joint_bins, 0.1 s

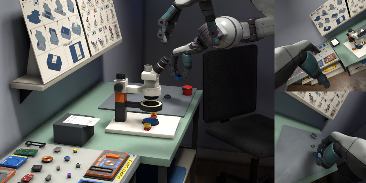R joints 93 51 -73 126 30 -109 97, 675 -226 139, 11 -11 -99, 80 -59 15, 28, tips 21 33 153, 35 81 154, 9 80 154. L joints 95 87 -35 123 85 -86 35, 567 444 426, 0 0 -100, -100 0 0, 119, tips 22 14 152, 30 -130 154, 6 -130 154. Torso joints 412. Base. Camera 436 1715 662, 21 -93 -30, -98 -22 1

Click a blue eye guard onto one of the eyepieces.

135 123 124 134 121 129 119 28 128 128 128 128 128 128 128 128 128 128 128 128 128 128 127 128 255 128 128 128 128 128 128 128 128 128 127 128 128 128
